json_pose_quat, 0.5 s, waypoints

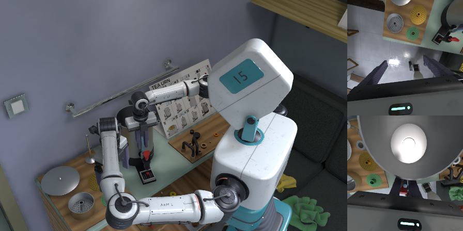R 556 -52 170, 0 0 -100, -62 -79 0, 22. L 478 240 291, 0 0 -100, 0 -100 0, 128. Base. Camera -160 923 1384, 37 -66 -65, -86 -51 1
{"right": {"position": [0.556, -0.052, 0.170], "rotation": [0.000, 0.945, -0.326, -0.001], "gripper": 0.022}, "left": {"position": [0.478, 0.240, 0.291], "rotation": [0.000, 1.000, 0.000, 0.000], "gripper": 0.128}, "base": [0.000, 0.000, 0.000]}

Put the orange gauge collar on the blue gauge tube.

{"right": {"position": [0.556, -0.052, 0.191], "rotation": [0.003, 0.946, -0.326, -0.001]}}
